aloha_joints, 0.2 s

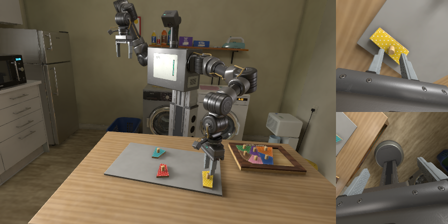R joints 161 19 -121 121 -50 55 -166, 360 -140 473, 0 0 -100, 0 -100 0, 110. L joints 82 65 -99 75 -73 1 -111, 477 586 63, 0 0 -100, -51 -86 0, 36. Torso joints 762. Base. Camera 1127 900 543, -72 -62 -32, -66 75 5
[1.424, 1.139, -1.723, 1.305, -1.282, 0.015, -1.931, 0.33, 2.811, 0.338, -2.107, 2.116, -0.865, 0.956, -2.902, 1.00, 0.762, 0.000, 0.000, 0.000]

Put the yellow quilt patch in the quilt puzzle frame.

[1.408, 1.130, -1.726, 1.286, -1.264, 0.017, -1.940, 0.33, 2.811, 0.338, -2.106, 2.115, -0.865, 0.957, -2.902, 1.00, 0.762, 0.000, 0.000, -0.001]
